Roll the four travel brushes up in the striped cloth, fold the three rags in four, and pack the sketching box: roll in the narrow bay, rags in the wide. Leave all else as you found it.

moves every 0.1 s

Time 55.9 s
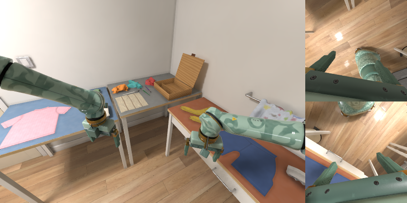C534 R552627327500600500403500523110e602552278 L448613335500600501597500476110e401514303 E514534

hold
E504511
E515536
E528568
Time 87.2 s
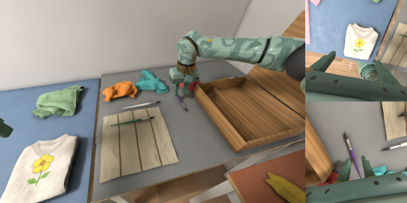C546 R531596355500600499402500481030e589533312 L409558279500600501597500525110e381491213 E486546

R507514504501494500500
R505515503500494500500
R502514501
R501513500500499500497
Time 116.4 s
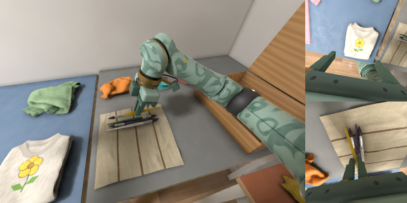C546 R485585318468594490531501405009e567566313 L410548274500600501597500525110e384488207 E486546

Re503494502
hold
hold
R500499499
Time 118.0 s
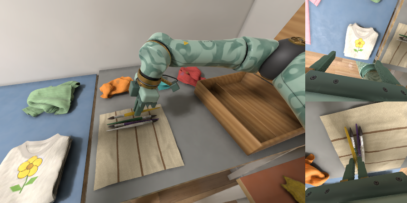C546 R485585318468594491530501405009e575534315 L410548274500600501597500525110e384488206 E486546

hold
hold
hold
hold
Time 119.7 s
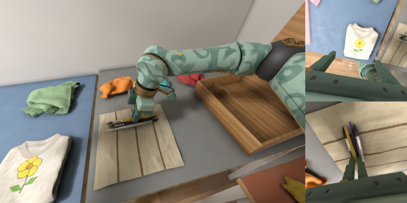C546 R483591316468594493524501403018e573535316 L410548273500600501597500525110e384488206 E486546

hold
hold
R501498500
R503492501
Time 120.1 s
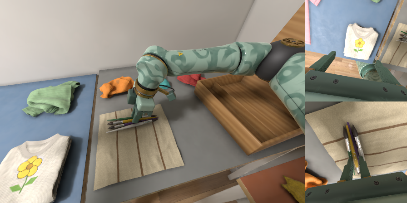C546 R483591316468594493524501403017e573535316 L410548273500600501597500525110e384488206 E486546

R505485502500500500505
R506481503
R505482503
R503488502
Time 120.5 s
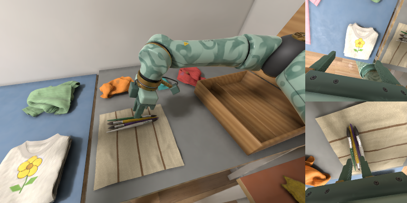C546 R485584317468594493524501403022e575532315 L410548273500600501597500525110e384488206 E486546

hold
hold
hold
R501497500 L500497499e505492498
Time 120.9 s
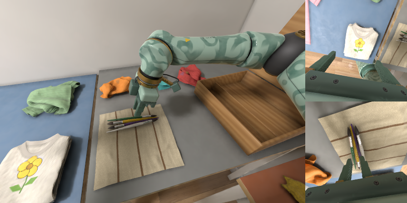C546 R485583317468594493524501403022e576531315 L410548273500600501597500525110e384488206 E486546

R501489499e501496497 L501490498e515477494
R501480499501500501500e501493494 L501480497501500500500e521465492
R501473498e500489493 L501473497e518463493
R500472499e499486492 L500472498e510470497
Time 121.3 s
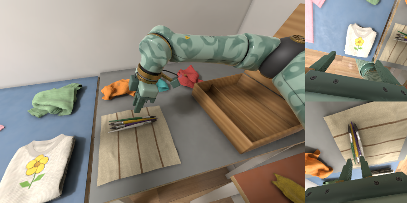C546 R485581321467594494524502403022e575535317 L409546276500600502597500525110e390483207 E486546

R500476499e498485492 L500475500e506473499
R500479500e497485492 L500478501e506474501
R500482501e497487492 L500482501e505474502
R500490501e497493494 L500489501e502481504
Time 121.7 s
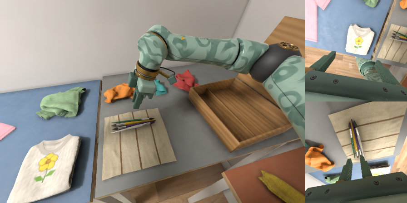C546 R483583326467594493524502403022e573539318 L408548282500600501597500525110e391482212 E486546

R500498501499501499500e498500497 L499497501500500500500
hold
R500500500500500500500 L500500501
hold
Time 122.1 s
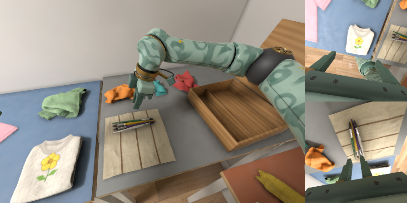C546 R483585327468594493524501403022e572540318 L408549283500600501597500525110e391481213 E486546

hold
R508506506501500496500
R516513513502500493500
R519517515502500491500
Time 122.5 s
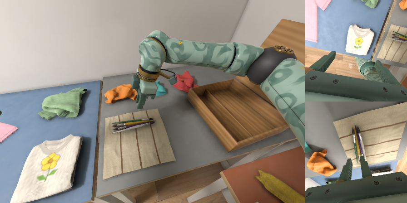C546 R487588330473596494524501403022e573540318 L408549283500600501597500525110e391481213 E486546

R519516515502500491500
R520516515502500490500
R520516515502500491500
R520517515503501491500
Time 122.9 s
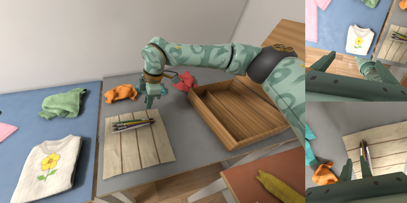C546 R495595337486599497524500403022e572539318 L408549283500600501597500525110e391481213 E486546

R519517515503501491500
R519516515502500490500
R518515514502500491500
R512509509502500494500
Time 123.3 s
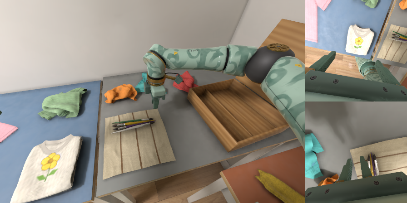C546 R503602343499600500523500403022e571539318 L408549283500600501597500525110e391481213 E486546

R505503503
hold
hold
L500499499
L497499499
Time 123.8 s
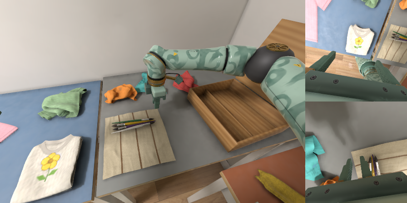C546 R503602344500600501523501403022e571539318 L407549283500600501597500525110e391481213 E486546

L492498498502499498500
L487498496504498496500
L482498494506498495500e488513479
L478499494507498494500e486517476
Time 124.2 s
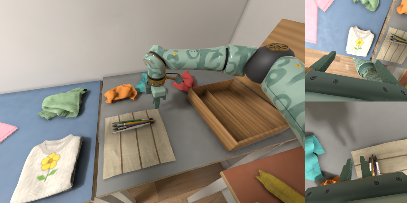C546 R503602343500600501523501403022e571538318 L401548282506600508596493527110e387484208 E486546

L476502493509498493500e482524473
L476506493510499491500e478531471
L477510493510500489500e477538473
L480515496511502488500e476546476
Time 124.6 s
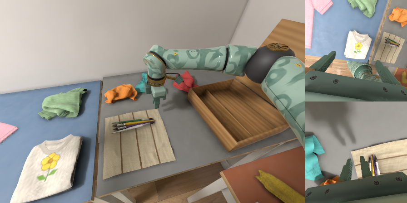C546 R503602343500600501523501403022e571538318 L391551279520596522593475525110e378497196 E486546

L486521501512505487500
L495525507513507487500
L506529513513510487500e479562499
L518529520513514488500e482563510
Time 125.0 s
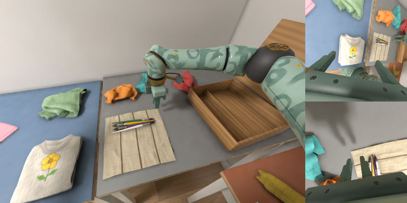C546 R503602344500600501523501403022e571539318 L391562283541584535588454507110e369521191 E486546

L530528527513518489500e484563525
R500500500 L540526533513521491500e489560537
L547524536512523494500e495553549
L549524536509525498500e500540558
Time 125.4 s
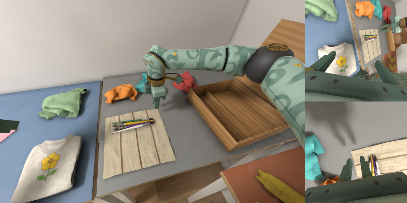C546 R503602344500600501523501403022e571539319 L408573297561572532579446471110e364546206 E486546

L547526534506526504500e506528565
L545526532504528509500e511517568
L544523530504529513500e516505569
L542520527504529517500e521495568
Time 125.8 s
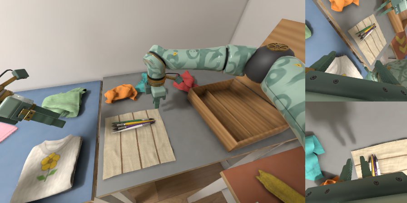C546 R503602343500600501523501403022e571538318 L427583310560580511566459438110e369554234 E486546

L537515524504528520500e525487563
L531511521505527521500e527479556
L525507519505525521500e528474548
L518503518505522521500e528472540
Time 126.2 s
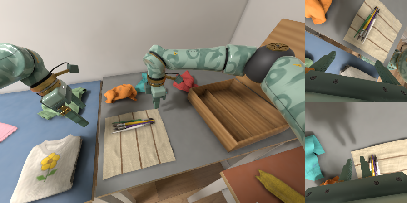C546 R503602343500600501523501403022e571539318 L439588319535594497547481414110e380546258 E486546

L512500516505518521500e527473533
L508498514504516520500e525474526
L504497512504513517500e522477520
L502495510503510513500e518480514
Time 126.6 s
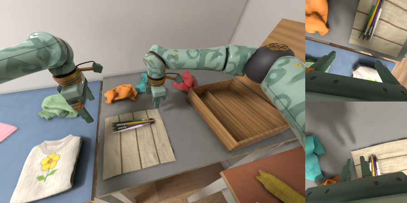C546 R503602343500600501523501403022e571539318 L442588325508600498530496405110e390536270 E486546

L501496507502507510500
L500497504502504506500
hold
L500499499500500501500
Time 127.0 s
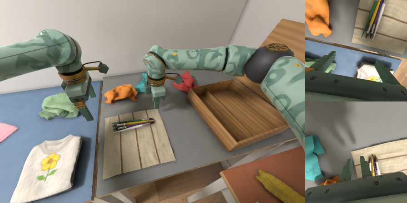C546 R503603344500600501523501403022e571539318 L442587327500600500525500403110e394533272 E486546

hold
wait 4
L500499499
hold
hold
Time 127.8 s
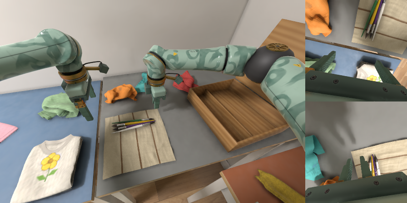C546 R503602344500600501523501403022e571539318 L442587327500600500525500403110e394532273 E486546

L503506500501500500482
L505513501501501500465
L506516502500501500500
L507516503500500500482
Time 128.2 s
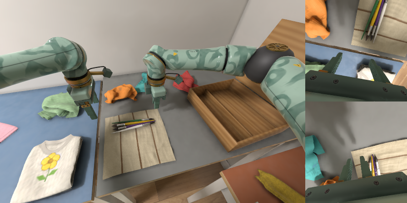C546 R503602344500600501523501403022e571539318 L444592328500600500524500403061e395535274 E486546

L507516502500500500500
L507516502500501500483
L506516502
L506516502501500500482
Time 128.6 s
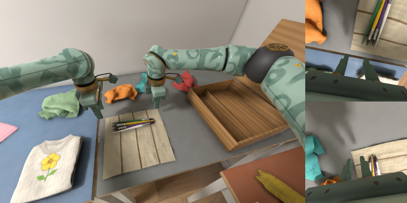C546 R503602344500600501523501403022e571539318 L447599329500600500524500403026e398539276 E486546

L506516502
L507514502
L504509501500501500500
hold
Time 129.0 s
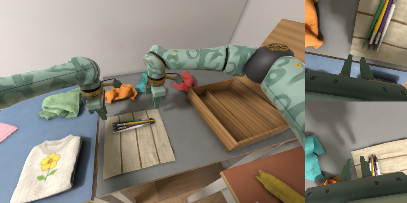C546 R503602344500600501523501403022e571539318 L449604330500600500523500403022e399543277 E486546

hold
hold
R501508499 L501507500
R501516498 L500514501
R501521498 L500518501
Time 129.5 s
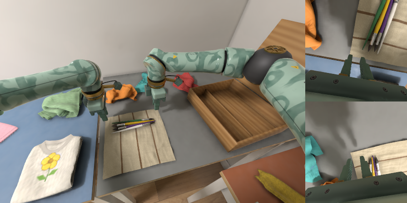C546 R503606343500600501523501403022e571541318 L449607330500600500523500403022e400545277 E486546

R501520498 L500516501
R501515498 L500513500
R501509499 L500508500
R501505499 L500505500
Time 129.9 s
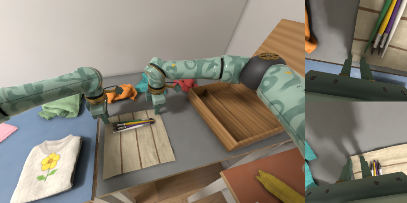C546 R503612343500600501523501403022e571544318 L449613330500600500523500403022e400549277 E486546

R500505499 L501505500
R500503499
L500501499
hold
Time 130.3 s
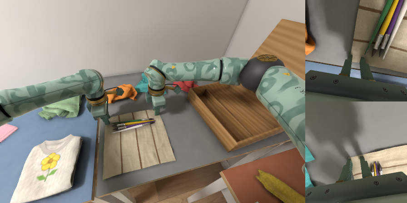C546 R503614343500600501523501403022e571545318 L449614330500600500523500403022e401549277 E486546

hold
R500500500
R500501500500500500496 L500501499500500500496
R500501499
R501501498500500500496 L500501498500500500495
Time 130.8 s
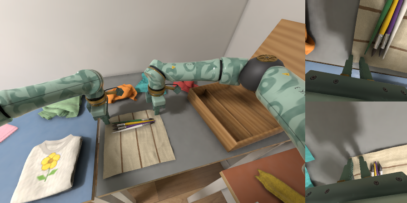C546 R503614343500600501523501403018e571545318 L449614330500600500523500403018e401550277 E486546

R501501497 L501501497
R501501497500500500496 L501501497500500500496
R501501497 L501501497
R501501497500500500497 L500501497500500500497
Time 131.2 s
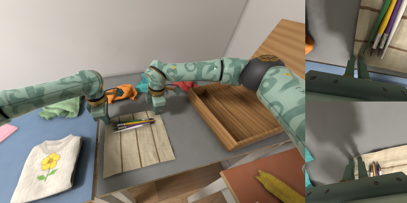C546 R504614342500600501523501403010e571545318 L449614330500600501523501403010e400550277 E486546

R501501496 L500501497
R501501496500500500495 L501501497500500500495
L501501497
R501501498
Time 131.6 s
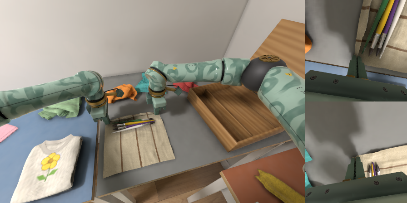C546 R504614341500600501523501403002e572545318 L449614329500600501523501403002e400549276 E486546

L500501498
hold
hold
hold
R501496497501500500500 L500496497501500500500
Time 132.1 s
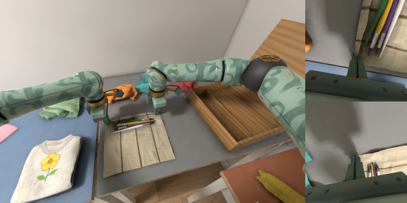C546 R504614341500600501523501403002e572545318 L449614328500600501523501403002e399549276 E486546

R501491495503500501500 L501491494503500501500
R502487493506500502500 L502487491506500502500
R503486491507500502500 L503486489507500502500
R503487489507500502500 L502487489507500502500
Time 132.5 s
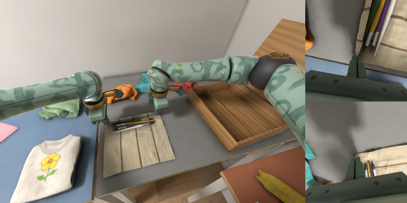C546 R505610338497600508523508403002e576543317 L450610325498600508523508403002e396546274 E486546

R502488489506500501500 L502488489506500502500
R502489489506500501500 L502490489506500501500
R503491490505500501500 L502491490506500501500
R503492490505500502500 L503492491505500501500
